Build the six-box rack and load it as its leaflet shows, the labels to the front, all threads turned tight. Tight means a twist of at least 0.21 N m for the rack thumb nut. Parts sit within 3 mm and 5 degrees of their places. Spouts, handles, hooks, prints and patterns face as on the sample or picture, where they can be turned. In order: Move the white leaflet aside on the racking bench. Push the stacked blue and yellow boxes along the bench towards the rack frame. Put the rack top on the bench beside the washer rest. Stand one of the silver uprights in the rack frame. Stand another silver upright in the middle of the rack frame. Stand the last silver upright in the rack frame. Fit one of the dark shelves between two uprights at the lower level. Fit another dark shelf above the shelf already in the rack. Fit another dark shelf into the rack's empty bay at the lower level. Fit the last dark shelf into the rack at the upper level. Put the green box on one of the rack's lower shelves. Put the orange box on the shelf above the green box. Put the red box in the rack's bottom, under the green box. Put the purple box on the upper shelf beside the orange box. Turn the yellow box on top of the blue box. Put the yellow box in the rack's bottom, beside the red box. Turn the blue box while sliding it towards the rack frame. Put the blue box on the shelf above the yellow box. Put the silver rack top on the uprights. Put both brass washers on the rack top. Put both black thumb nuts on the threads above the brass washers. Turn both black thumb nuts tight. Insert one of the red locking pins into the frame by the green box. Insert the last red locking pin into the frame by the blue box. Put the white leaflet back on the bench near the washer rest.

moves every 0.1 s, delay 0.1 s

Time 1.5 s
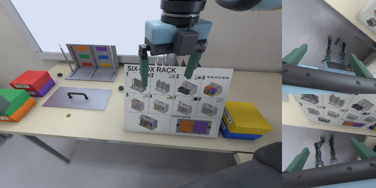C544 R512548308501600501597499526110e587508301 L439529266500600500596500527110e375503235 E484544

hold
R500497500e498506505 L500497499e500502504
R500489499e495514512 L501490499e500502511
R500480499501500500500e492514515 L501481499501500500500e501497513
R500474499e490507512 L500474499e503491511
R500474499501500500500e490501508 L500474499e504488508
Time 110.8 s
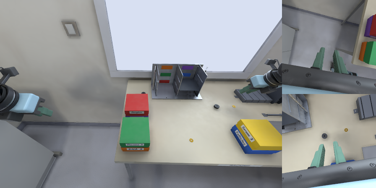C544 R631604357500590543600501500024e632544257 L408587311501593538600500499024e350548242 E500544

B500499500
B501496500
B503492500
R502501500 B504488499
B505485499
B506481499
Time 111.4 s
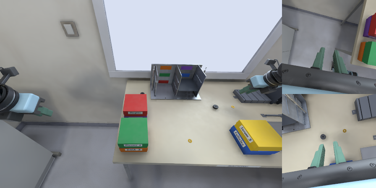C544 R631604357500590543600500500024e633544257 L409587311501593538600500499024e351548243 E500544

B507478500
B508475500
B509472499
B510469499
B511467499
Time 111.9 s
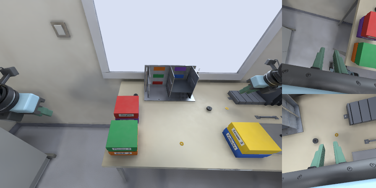C544 R631604357500590543600500500024e634544258 L409587311501593538600500499024e352548243 E500544

B512465499
B512464498
B512462499
B512462499
B512462499
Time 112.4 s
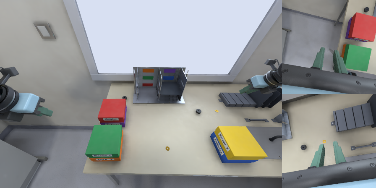C544 R631604357500590543600500500024e634544258 L409587311501593538600500499024e352548243 E500544

B512461498
B512462499
B512463499
B512464499
B512466499
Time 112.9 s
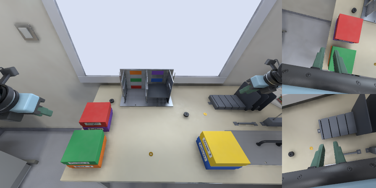C544 R631604357500590543600501500024e634544258 L408587311501593538600500499024e352548243 E500544

B511468499
B509470499
B508472499
B508475499
B507479499
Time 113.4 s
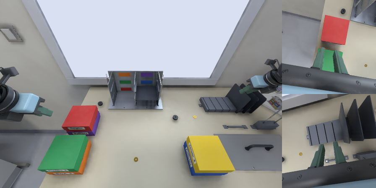C544 R631604357500590543600501500024e633544258 L408587311501593538600500499024e351548243 E500544

B506483499
B505486500
B503489500
B502493500
hold
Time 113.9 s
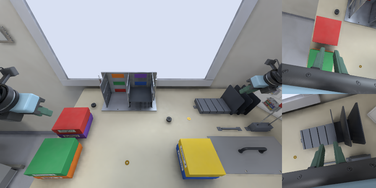C544 R631604357500590543600501500024e632544257 L408587311501593538600500499024e350548242 E500544

hold
hold
hold
hold
hold
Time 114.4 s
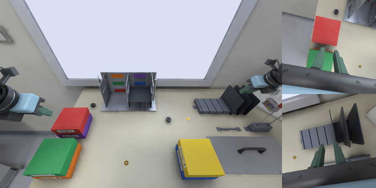C544 R631604357500590543600500500024e632544257 L409587311501593538600500499024e350548242 E500544

hold
hold
R503507509
R507514519500501500500
R509521529
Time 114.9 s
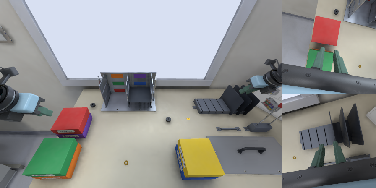C543 R632606360500590543600500499024e630545262 L409587311501593538600500499024e350548243 E500544

R510524532
R507525524500501499500
R504524513
R502522505
R501520501
